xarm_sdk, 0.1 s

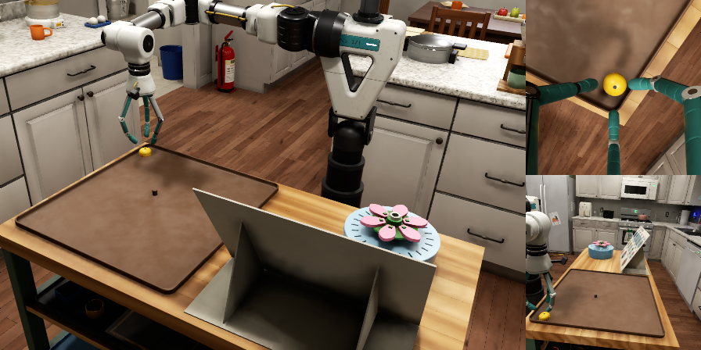R 345 -546 60, 0 0 -100, -8 -100 0, 46, tips 0 -30 200, 25 15 199, -25 15 199. Base. Camera 1444 299 728, -80 -33 -50, -41 91 5
arm.set_servo_cartesian([345.2, -546.0, 59.6, -179.8, 0.1, -4.6])
arm.set_gripper_position(223)
arm.move_thumb(0.0, -29.5, 199.7)
arm.move_index(25.4, 14.6, 199.4)
arm.move_middle(-24.9, 15.2, 199.2)
base.move(0.0, 0.0, 0.0)

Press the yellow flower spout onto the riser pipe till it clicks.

arm.set_servo_cartesian([345.5, -546.4, 44.1, -179.8, 0.1, -4.6])
arm.set_gripper_position(242)
arm.move_thumb(0.0, -31.1, 199.7)
arm.move_index(27.6, 15.3, 199.3)
arm.move_middle(-27.2, 15.9, 199.2)
